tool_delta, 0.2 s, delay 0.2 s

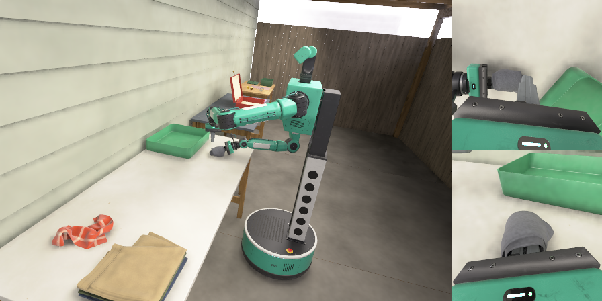R 13 812 1828, -92 38 -8, -15 -17 97, 4. L -26 693 1743, 2 100 1, -99 2 -10, 0. Base. Camera 845, 4 40 92, 100 -10 0

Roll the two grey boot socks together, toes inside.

R500496501500500500499 L499500502498501502500
